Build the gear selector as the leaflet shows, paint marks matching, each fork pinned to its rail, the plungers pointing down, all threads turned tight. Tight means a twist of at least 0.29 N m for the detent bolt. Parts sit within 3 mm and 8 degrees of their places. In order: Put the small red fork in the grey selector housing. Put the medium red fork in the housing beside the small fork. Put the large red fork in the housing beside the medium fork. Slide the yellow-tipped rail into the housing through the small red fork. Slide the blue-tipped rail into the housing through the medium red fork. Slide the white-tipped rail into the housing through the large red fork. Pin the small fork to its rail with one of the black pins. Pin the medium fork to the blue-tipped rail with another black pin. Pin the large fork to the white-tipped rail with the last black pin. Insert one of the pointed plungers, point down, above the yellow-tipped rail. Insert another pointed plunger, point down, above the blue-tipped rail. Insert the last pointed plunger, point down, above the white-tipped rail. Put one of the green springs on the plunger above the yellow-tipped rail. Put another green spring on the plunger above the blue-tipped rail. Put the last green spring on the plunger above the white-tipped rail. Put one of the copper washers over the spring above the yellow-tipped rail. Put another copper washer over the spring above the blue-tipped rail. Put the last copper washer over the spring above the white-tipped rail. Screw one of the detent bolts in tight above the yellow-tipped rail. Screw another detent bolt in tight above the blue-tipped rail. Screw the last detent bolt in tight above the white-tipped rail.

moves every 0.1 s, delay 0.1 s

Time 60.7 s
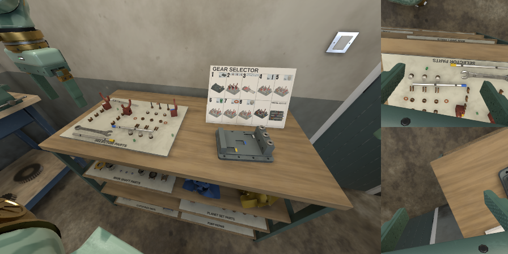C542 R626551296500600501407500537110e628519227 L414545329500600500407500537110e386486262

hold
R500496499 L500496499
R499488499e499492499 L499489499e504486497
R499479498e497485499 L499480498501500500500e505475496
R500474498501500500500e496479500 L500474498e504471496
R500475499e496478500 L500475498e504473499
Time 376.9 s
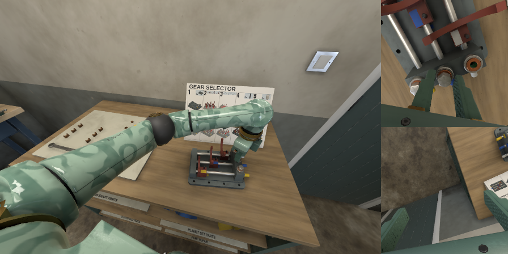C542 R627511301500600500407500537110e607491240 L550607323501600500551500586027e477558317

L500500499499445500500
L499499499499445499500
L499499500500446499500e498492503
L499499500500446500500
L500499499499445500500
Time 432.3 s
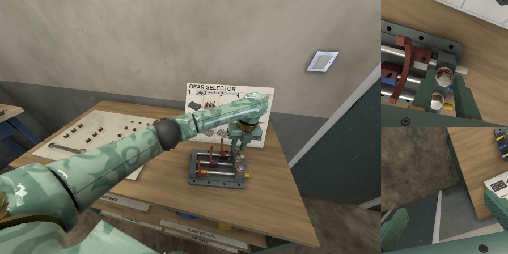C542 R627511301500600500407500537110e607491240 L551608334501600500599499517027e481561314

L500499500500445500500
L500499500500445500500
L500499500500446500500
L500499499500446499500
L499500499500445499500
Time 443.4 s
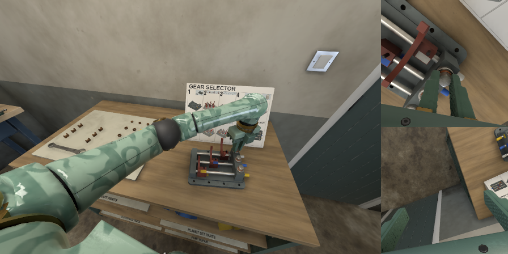C542 R627510301500600500407500537110e607490240 L551608334501600499599499516016e482562314

L500499500501553500500
L500499500501553500500
L500499500501553500500
L500499500500547500500
L500499500500537500500
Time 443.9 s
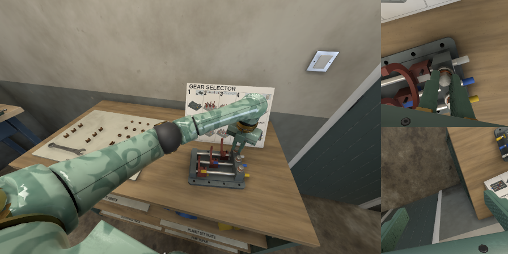C542 R627510301500600500407500537110e607490240 L551608334501600499571499429016e483564313

L500499500500530500500
L501499500500528500500
L501499500501527500500
L500499500501528500500
L500499500500523500500
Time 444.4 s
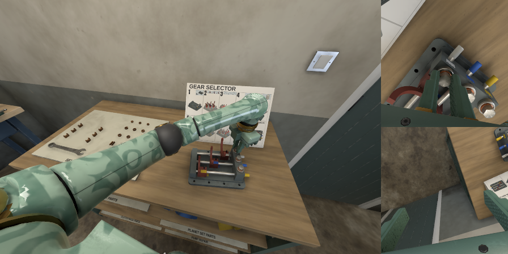C542 R627510301500600500407500537110e607490240 L551608335501600500527500404017e483565312

L500499499500512500500
hold
hold
L499499499500501500512
hold
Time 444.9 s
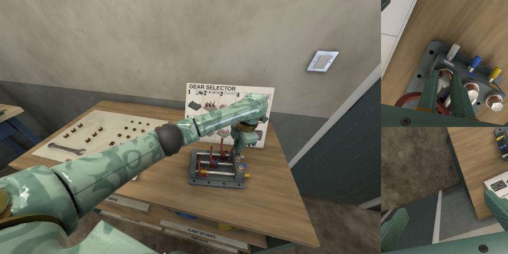C542 R627510301500600500407500537110e607490240 L551608334501600500517500402030e483565312

hold
hold
L500494500
L500483500
L500469500
L500458499
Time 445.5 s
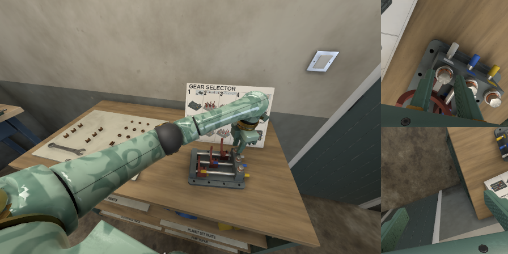C542 R627510301500600500407500537110e607490240 L551603335501600500517500401029e483561313

L500452499
L499451499
L499455500
L499465500500500500500e499469504
L500478499e498476503
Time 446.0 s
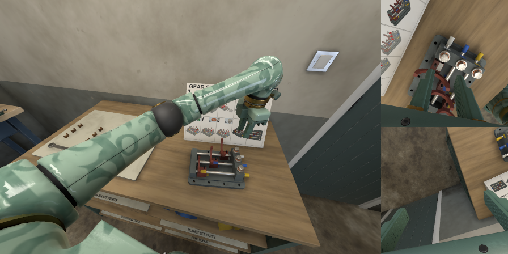C542 R627510301500600500407500537110e607490240 L551581335501600500517500401029e484548316

L500489499
hold
hold
L499500500
hold
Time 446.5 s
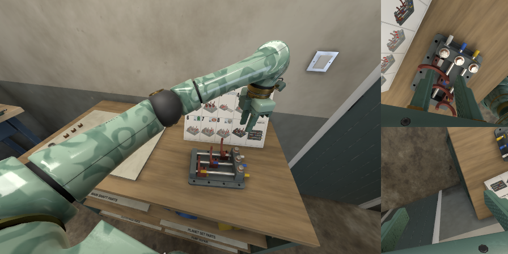C542 R627511301500600500407500537110e607491240 L551576334501600500517500401029e484542317

hold
hold
hold
hold
hold
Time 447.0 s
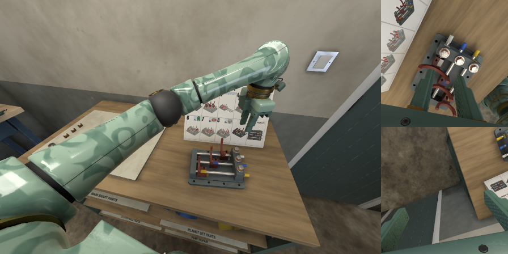C542 R627511301500600500407500537110e607491240 L551576335501600500517500401029e484542317

hold
hold
hold
hold
hold
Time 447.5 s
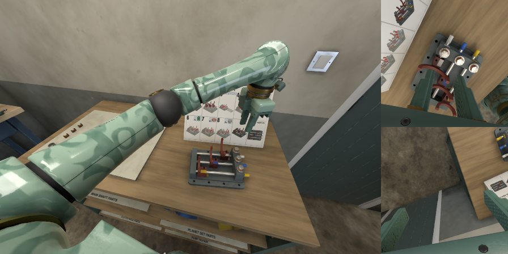C542 R627511301500600500407500537110e607491240 L551576335501600500517500401029e484542317

done
